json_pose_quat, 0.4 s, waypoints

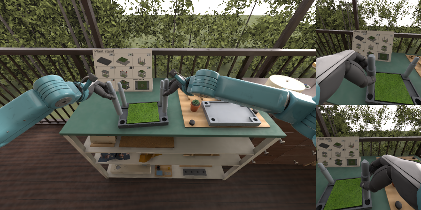R 575 -40 229, 23 62 -75, 94 -35 0, 22, tips 16 27 124, 24 64 126, 7 65 126. L 553 202 228, 33 -57 -76, -87 -49 -1, 22, tips 15 -28 124, 24 -65 125, 7 -65 125. Base. Head 0 44. Camera 140 0 559, 72 0 -69, 0 -100 0
{"right": {"position": [0.575, -0.040, 0.229], "rotation": [0.201, -0.767, -0.535, -0.291], "gripper": 0.022, "thumb": [0.016, 0.027, 0.124], "index": [0.024, 0.064, 0.126], "middle": [0.007, 0.065, 0.126]}, "left": {"position": [0.553, 0.202, 0.228], "rotation": [0.173, 0.810, -0.472, 0.302], "gripper": 0.022, "thumb": [0.015, -0.028, 0.124], "index": [0.024, -0.065, 0.125], "middle": [0.007, -0.065, 0.125]}, "base": [0.000, 0.000, 0.000], "head": [0.000, 0.761]}

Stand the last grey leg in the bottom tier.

{"right": {"position": [0.576, -0.040, 0.178], "rotation": [0.198, -0.767, -0.537, -0.289], "gripper": 0.007, "thumb": [0.016, 0.037, 0.122], "index": [0.024, 0.061, 0.125], "middle": [0.007, 0.058, 0.124]}, "left": {"position": [0.553, 0.202, 0.177], "rotation": [0.168, 0.812, -0.474, 0.296], "gripper": 0.007, "thumb": [0.016, -0.039, 0.121], "index": [0.023, -0.059, 0.123], "middle": [0.006, -0.059, 0.123]}}
